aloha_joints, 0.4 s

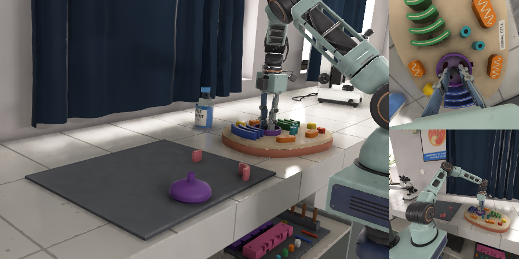R joints -6 50 -56 88 44 66 47, 509 -267 67, 0 0 -100, -96 27 0, 28. Torso joints 437. Base. Camera -204 952 400, 63 -73 -25, -75 -66 5
[-0.108, 0.876, -0.977, 1.538, 0.770, 1.152, 0.815, 0.20, 0.437, 0.000, 0.000, 0.000]

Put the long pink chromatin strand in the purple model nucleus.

[-0.126, 0.839, -1.002, 1.530, 0.739, 1.190, 0.843, 0.20, 0.437, 0.000, 0.000, 0.000]
